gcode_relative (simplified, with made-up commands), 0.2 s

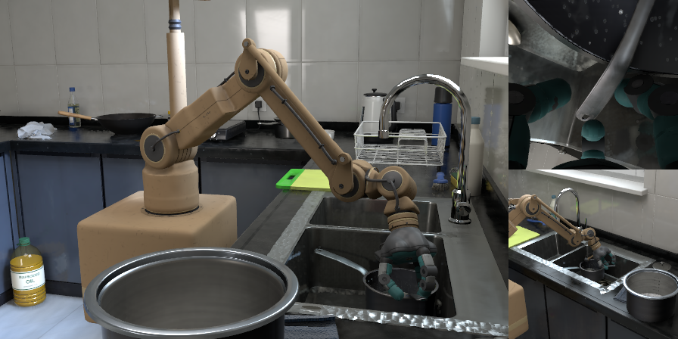R 681 -320 114, 20 -55 -81, 98 15 14, 42, tips 0 -32 119, 27 16 120, -27 16 120. Camera 652 -1364 569, -26 94 -21, 96 27 -2

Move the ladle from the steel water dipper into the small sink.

G91 G1 X-4.4 Y-1.6 Z-1.3 A1.3 B1.8 C-0.2 S42.0
